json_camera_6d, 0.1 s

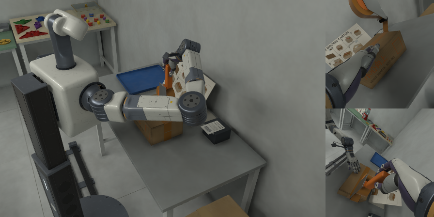R 28 -175 1443, -12 71 69, -48 -65 59, 16, tips 14 29 124, 24 59 125, 6 60 125, -10 43 56, -22 42 51. L -197 46 1719, 28 83 48, -96 25 13, 25, tips 55 -104 74, 27 -144 97, 5 -146 110, -21 -137 105, -39 -121 87. Base. Camera 1154, 0 -80 -59
{"right": {"position": [0.028, -0.175, 1.443], "rotation": [-0.871, 0.263, -0.416, -0.478, -0.651, 0.590], "gripper": 0.016, "thumb": [0.014, 0.029, 0.124], "index": [0.024, 0.059, 0.125], "middle": [0.006, 0.060, 0.125], "ring": [-0.010, 0.043, 0.056], "little": [-0.022, 0.042, 0.051]}, "left": {"position": [-0.197, 0.046, 1.719], "rotation": [0.009, 0.500, -0.866, -0.960, 0.246, 0.132], "gripper": 0.025, "thumb": [0.055, -0.104, 0.074], "index": [0.027, -0.144, 0.097], "middle": [0.005, -0.146, 0.110], "ring": [-0.021, -0.137, 0.105], "little": [-0.039, -0.121, 0.087]}, "base": [0.000, 0.000, 0.000]}

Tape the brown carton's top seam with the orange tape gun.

{"right": {"position": [0.020, -0.193, 1.443], "rotation": [-0.798, 0.343, -0.496, -0.574, -0.684, 0.450], "gripper": 0.000, "thumb": [0.017, 0.066, 0.107], "index": [0.021, 0.043, 0.118], "middle": [0.005, 0.041, 0.114], "ring": [-0.011, 0.042, 0.056], "little": [-0.021, 0.042, 0.051]}, "left": {"position": [-0.198, 0.033, 1.712], "rotation": [0.016, 0.486, -0.874, -0.970, 0.219, 0.105], "gripper": 0.021, "thumb": [0.055, -0.104, 0.074], "index": [0.026, -0.144, 0.097], "middle": [0.006, -0.137, 0.117], "ring": [-0.022, -0.131, 0.110], "little": [-0.040, -0.123, 0.086]}, "base": [0.000, 0.000, 0.000]}
